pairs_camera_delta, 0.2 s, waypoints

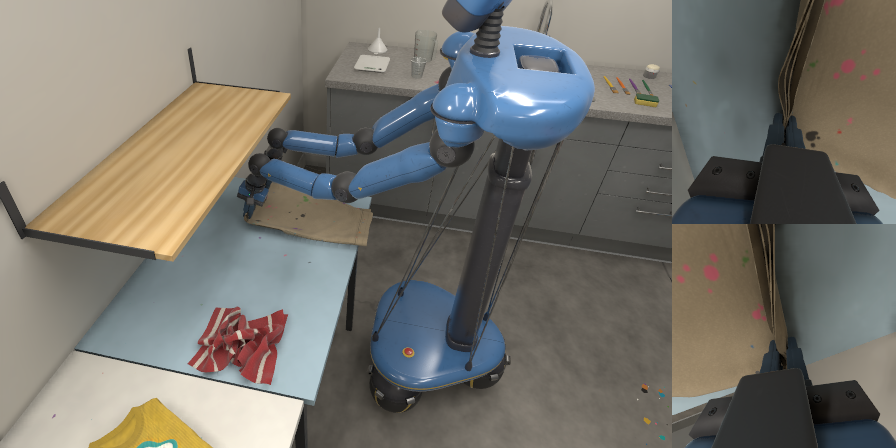R -277 -152 1866, -30 71 64, -93 -37 -2, 13. L -318 -38 1723, -29 71 64, 93 36 2, 7. Base. Camera 1851, 2 -78 -62

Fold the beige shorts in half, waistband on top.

R: position x=-6 y=-2 z=+0 rotation rx=+0.4 ry=-0.2 rz=+0.2 grip=+6 | L: position x=-6 y=-2 z=+0 rotation rx=+0.4 ry=-0.3 rz=+0.4 grip=+12 | base forward=-1 left=+0 turn_left=+0.0
